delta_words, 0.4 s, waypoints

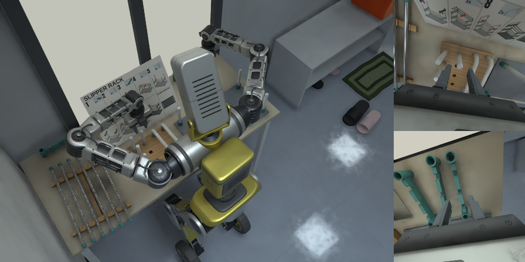R 56 1463 1332, 0 100 0, 81 0 59, 41. L -249 1398 894, 0 100 0, 79 0 61, 38. Base. Camera 1573, 0 85 53, 100 0 0

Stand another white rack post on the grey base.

R right 0 L down 52 away 1 tipaway 0 B500500500
